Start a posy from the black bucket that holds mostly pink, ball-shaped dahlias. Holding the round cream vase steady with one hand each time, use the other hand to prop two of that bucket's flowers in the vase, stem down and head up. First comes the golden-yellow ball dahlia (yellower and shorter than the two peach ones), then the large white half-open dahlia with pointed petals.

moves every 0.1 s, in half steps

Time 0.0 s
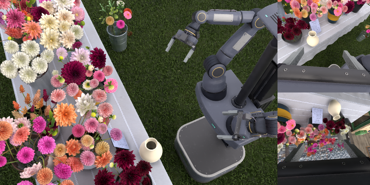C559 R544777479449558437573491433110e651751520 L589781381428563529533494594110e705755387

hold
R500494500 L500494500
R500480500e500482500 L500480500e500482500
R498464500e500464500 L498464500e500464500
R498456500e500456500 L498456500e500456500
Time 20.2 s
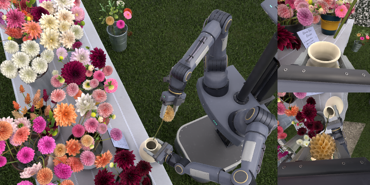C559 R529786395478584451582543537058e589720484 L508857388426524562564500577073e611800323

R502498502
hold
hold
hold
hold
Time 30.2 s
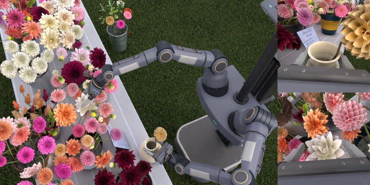C559 R415825438434565463487539591110e528771482 L508857388426525562564500577073e611800323

R496504497
R496506499
R496506499
R498506496
R504498501
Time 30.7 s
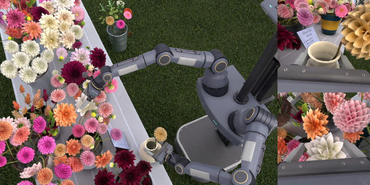C559 R413827437434565463487539591110e527775480 L508857388426525562564500577073e611800323

hold
hold
R504498501
hold
hold
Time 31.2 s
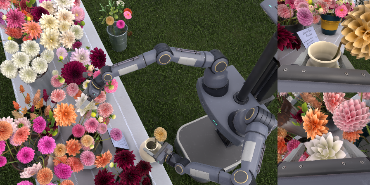C559 R414827438434565463487539591110e527774481 L508857388426525562564500577073e611800323

R502498500
R498498500500496500500
R496498500
R496502500500496500500
R498502498500496500500
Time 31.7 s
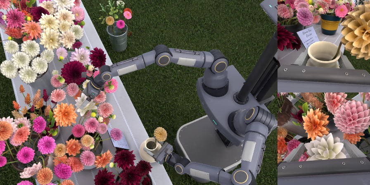C559 R412827437435565461485539591110e526777481 L508857388426525562564500577073e611800323

R496506499502496500500
R498504498500496500500
hold
hold
hold
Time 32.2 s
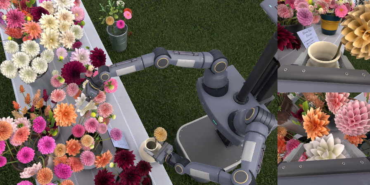C559 R411828437436565460483539591110e525781480 L508857388426525562564500577073e611800323

hold
R504498501500500500496
hold
hold
R502498502500500500496
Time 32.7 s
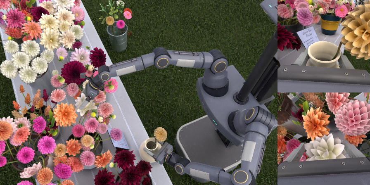C559 R412828437436566460483539591106e525781480 L508857388426525562564500577073e611800323

hold
R504498501500500502496
R504498501
R504498501500500500496
hold
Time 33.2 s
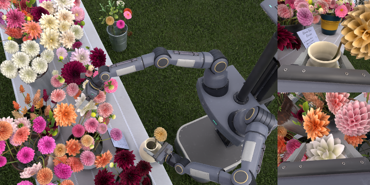C559 R411828437436565460483538591098e525781480 L508857388426525562564500577073e611800323

R504498501500500500496
hold
hold
R502492500
R500486498
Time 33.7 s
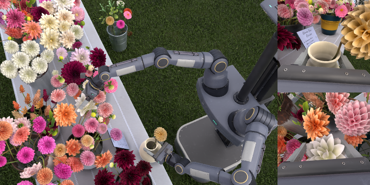C559 R411827437436565460483538591098e525781480 L508857388426525562564500577073e611800323

R498482496500500498500
R500482496
R502480498498502500500
R504476501496502500500
R504474503496504499500
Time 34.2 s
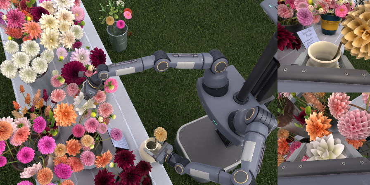C559 R410823436436566462484537591098e525784477 L508857388426525562564500577073e611800322

R506472503496504499500
R506472503498504498500
R507468509500506498500
R509468511500506498500
R512464513500506498500
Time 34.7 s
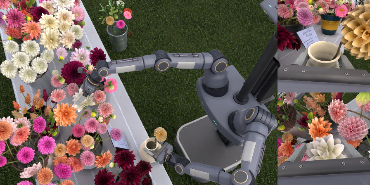C559 R411815437435567464490539591097e525781476 L508857388426525562564500577073e611800323

R510460515
R510458513500504500500
R512458513498504500500
R511464511
R509476507500502500500
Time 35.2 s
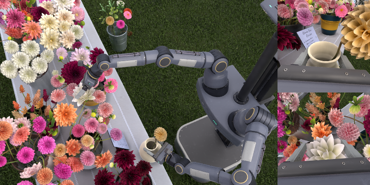C559 R412804440435567465493540591097e527776478 L508857388426525562564500577073e611800323

hold
hold
hold
hold
hold
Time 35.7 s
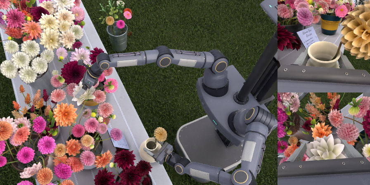C559 R413803440435568466494540591097e527775477 L508857388426525562564500577073e611800323

R506500503
hold
hold
hold
R509478507
